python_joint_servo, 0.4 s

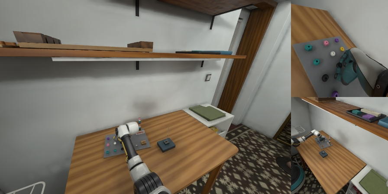R joints 46 -3 63 8 -70 -17, 673 -171 5, 0 1 -100, 95 30 1, 7, tips 18 31 106, 18 62 107, 7 44 70, -10 40 62, -21 40 56. Torso joints 313. Base. Camera 105 -47 628, 80 -44 -40, -47 -88 3
arm.servo_j([0.804, -0.052, 1.100, 0.145, -1.218, -0.292])
arm.gripper.move(0.007)
arm.move_thumb(0.018, 0.031, 0.106)
arm.move_index(0.018, 0.062, 0.107)
arm.move_middle(0.007, 0.044, 0.070)
arm.move_ring(-0.010, 0.040, 0.062)
arm.move_little(-0.021, 0.040, 0.056)
torso.move(0.313)
base.move(0.000, 0.000, 0.000)

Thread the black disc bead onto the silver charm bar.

arm.servo_j([0.810, -0.042, 1.191, 0.150, -1.320, -0.281])
arm.gripper.move(0.000)
arm.move_thumb(0.018, 0.033, 0.104)
arm.move_index(0.019, 0.056, 0.105)
arm.move_middle(0.007, 0.044, 0.066)
arm.move_ring(-0.010, 0.040, 0.058)
arm.move_little(-0.021, 0.040, 0.053)
